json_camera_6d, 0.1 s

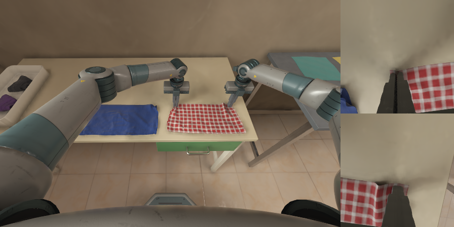R 351 -53 875, 0 57 82, 100 0 0, 0. L 31 -53 875, 0 57 82, 100 1 0, 2. Base. Head 0 55. Camera 1502, 0 -57 -82
{"right": {"position": [0.351, -0.053, 0.875], "rotation": [0.004, -0.821, 0.571, 1.000, 0.003, -0.003], "gripper": 0.000}, "left": {"position": [0.031, -0.053, 0.875], "rotation": [0.009, -0.819, 0.574, 1.000, 0.010, -0.002], "gripper": 0.002}, "base": [0.000, 0.000, 0.000], "head": [0.001, 0.959]}

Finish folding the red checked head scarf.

{"right": {"position": [0.348, -0.052, 0.877], "rotation": [0.005, -0.821, 0.571, 1.000, 0.005, -0.001], "gripper": 0.000}, "left": {"position": [0.035, -0.051, 0.878], "rotation": [0.009, -0.818, 0.575, 1.000, 0.010, -0.002], "gripper": 0.000}, "base": [0.000, 0.000, 0.000], "head": [0.004, 0.958]}
